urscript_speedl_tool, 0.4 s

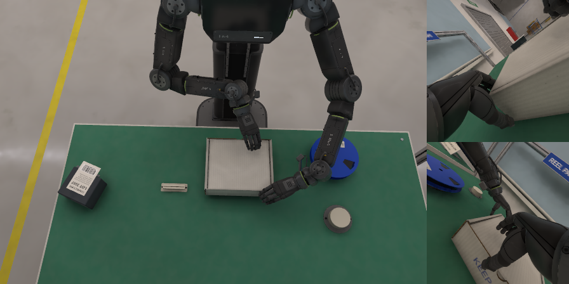R 137 1099 503, 11 95 -28, 36 -30 -88, 65, tips 12 0 105, 18 78 106, 3 78 105, -11 79 102, -23 80 90. L 192 1145 309, -43 89 -13, 82 45 34, 64, tips 13 -1 105, 18 -77 106, 4 -78 105, -11 -78 102, -23 -78 91. Base. Camera 1194, -1 91 41, 100 1 0

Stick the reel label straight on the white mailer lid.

speedl(in_tool([-0.001, -0.001, -0.002, 0.00, 0.00, 0.00]), a=5) # right
rq_move(49) # right
set_thumb([0.000, 0.000, 0.000]) # right
set_index([0.000, 0.000, 0.000]) # right
set_middle([0.000, 0.000, 0.000]) # right
set_ring([0.000, 0.000, 0.000]) # right
set_little([0.000, 0.000, 0.000]) # right
speedl(in_tool([0.000, 0.000, 0.000, 0.00, 0.00, 0.00]), a=5) # left
rq_move(52) # left
set_thumb([0.000, 0.000, 0.000]) # left
set_index([0.000, 0.000, 0.000]) # left
set_middle([0.000, 0.000, 0.000]) # left
set_ring([0.000, 0.000, 0.000]) # left
set_little([0.000, 0.000, 0.000]) # left
set_base([0.000, 0.000, 0.000])
